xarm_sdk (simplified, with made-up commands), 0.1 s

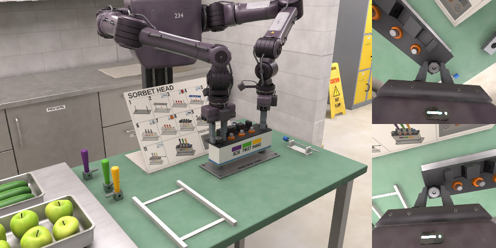R 476 50 122, -1 0 -100, -14 99 0, 32. L 421 263 123, 0 0 -100, -81 58 0, 30. Base. Camera 1497 -428 604, -88 31 -36, 34 94 -2
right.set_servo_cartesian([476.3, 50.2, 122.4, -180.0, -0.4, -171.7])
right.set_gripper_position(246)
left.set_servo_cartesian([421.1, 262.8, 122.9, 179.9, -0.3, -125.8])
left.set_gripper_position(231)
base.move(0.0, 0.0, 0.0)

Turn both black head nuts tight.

right.set_servo_cartesian([476.3, 51.2, 122.6, -179.9, -0.4, -171.7])
right.set_gripper_position(339)
left.set_servo_cartesian([421.0, 263.5, 122.9, 179.9, -0.3, -125.7])
left.set_gripper_position(339)
base.move(0.1, -0.1, 0.0)
